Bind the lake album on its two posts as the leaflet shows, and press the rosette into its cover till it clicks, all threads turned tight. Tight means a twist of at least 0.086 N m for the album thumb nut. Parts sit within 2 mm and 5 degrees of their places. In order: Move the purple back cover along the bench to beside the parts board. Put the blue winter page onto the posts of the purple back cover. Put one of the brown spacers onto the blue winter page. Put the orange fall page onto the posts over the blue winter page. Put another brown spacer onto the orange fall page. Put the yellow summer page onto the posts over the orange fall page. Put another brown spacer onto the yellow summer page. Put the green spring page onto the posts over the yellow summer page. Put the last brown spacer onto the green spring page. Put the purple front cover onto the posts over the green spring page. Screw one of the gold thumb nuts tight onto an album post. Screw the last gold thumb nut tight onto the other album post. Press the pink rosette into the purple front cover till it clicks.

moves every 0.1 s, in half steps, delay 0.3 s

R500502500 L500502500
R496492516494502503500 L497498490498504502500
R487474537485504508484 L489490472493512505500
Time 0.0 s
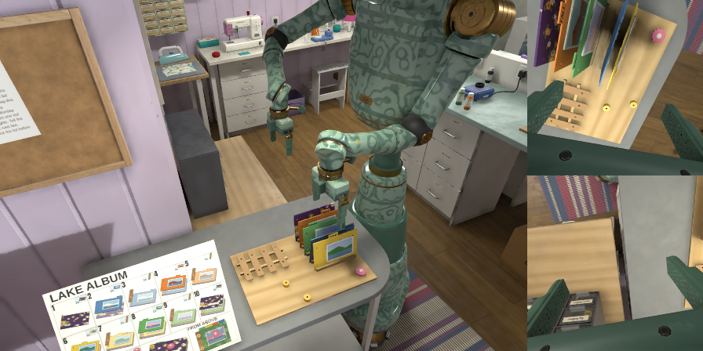C536 R503673531500600501544501410110e505593598 L534675442500600499545499411110e599630472

R478458562474504515500 L481482457489522507500
R474446579465502520460 L476478447487526508500
R475438588461498525460 L473474438487528510500
R479432592456492531463 L470470430484532514500
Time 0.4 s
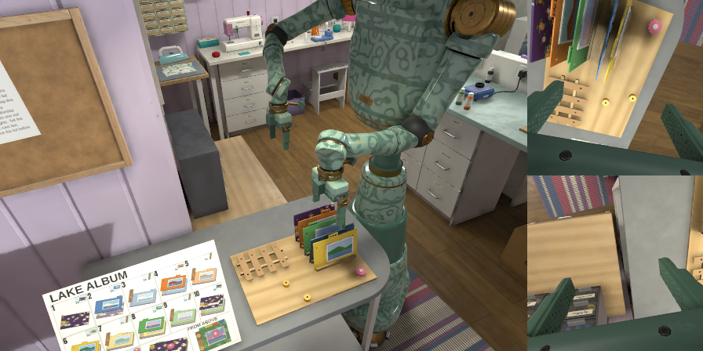C536 R501668538495599490542493410094e507589611 L531673436498600495537496407110e599629468

R491428590453484535500 L469468426482534514500
R507424590451478534500 L469468426482536514500
R526428582448474532500 L471470428484534514500
R545434574446470528500 L470470430484532512500
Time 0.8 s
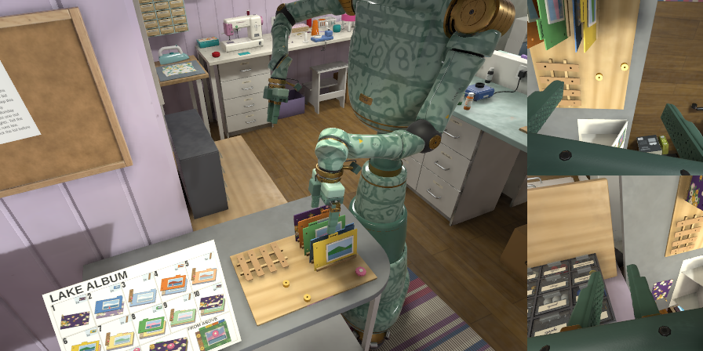C536 R496653557477588459551475417028e524574643 L525667422487598485516487402110e599626455

R564440568445468519500e586420541 L470470432484532512500
R575444564442472511500e566442524 L470472434484532512500
R579446562439476507500 L468472434484532514500
R580446556436478498500 L468470432484532514500
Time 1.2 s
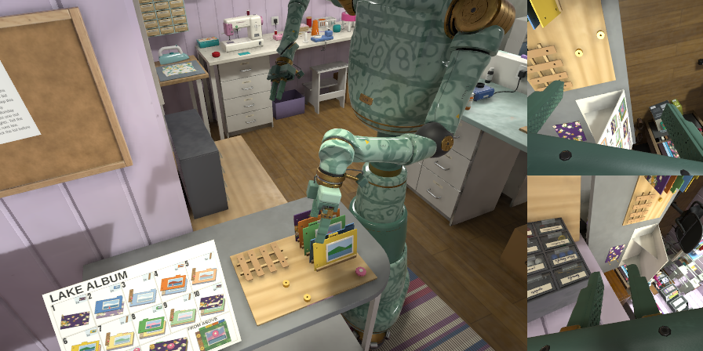C536 R504638573474560425571459443028e544554658 L519660407475594479493476403110e600622443

R573450547433480486500 L468468430482532514500
R553458529433484474500 L466466429482534514500
R530466504434488466500 L465466427482534514500
R499478472439492456500 L465466427484534514500
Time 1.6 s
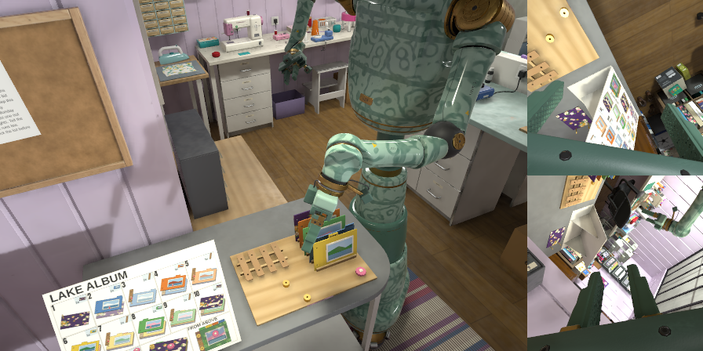C536 R520626585487521403576439477028e549550660 L512653392461589475473463411110e600615433

R477486445444494447500 L466468429484534514500
R461492423451494440500 L470470436484532512500
R455494408457492436500 L475474442484528512500
R454492396462490435500 L478476451487524510500
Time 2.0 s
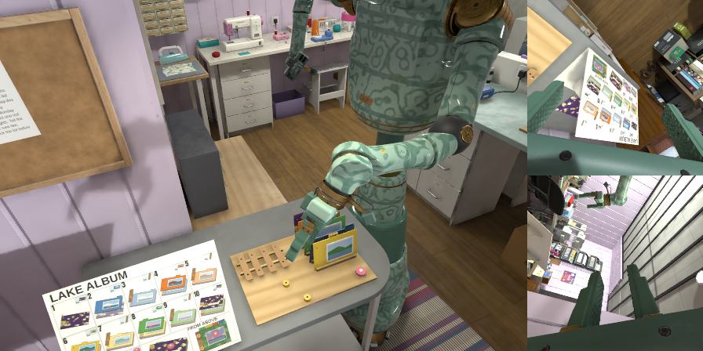C536 R521620581492480402553416513028e538564655 L505645377447582477455450426110e597607425

R459492404469490442500 L484482464491518509500
R477498445482496466500 L492492483
R494502483 L499498496498502502500
hold
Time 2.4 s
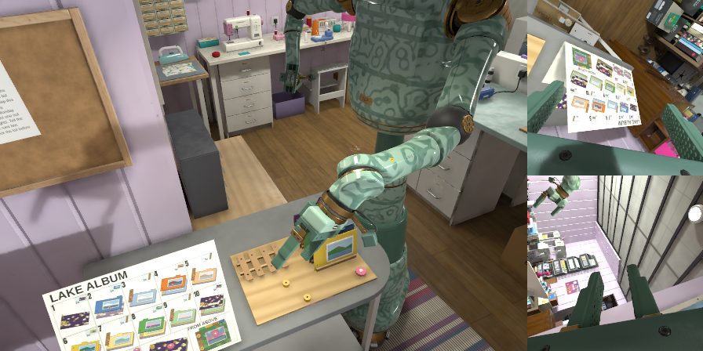C536 R512618560484458410510409540028e528579645 L500640366438576480447440440110e592599422

R502502502
hold
hold
R498504498 L498506498
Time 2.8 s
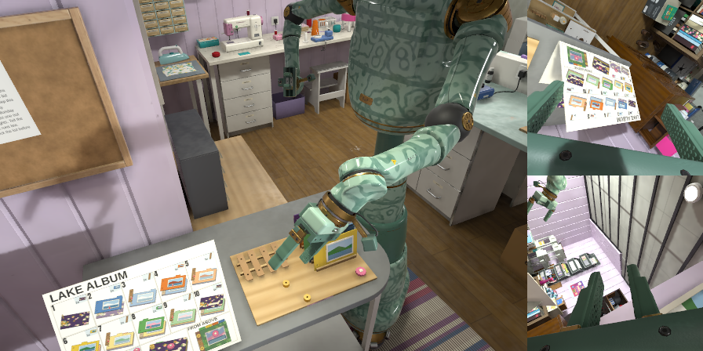C536 R512618558482457411505410543028e527580644 L500639366437575480447439441110e592598421

L500506500
L500504500
hold
L500502500
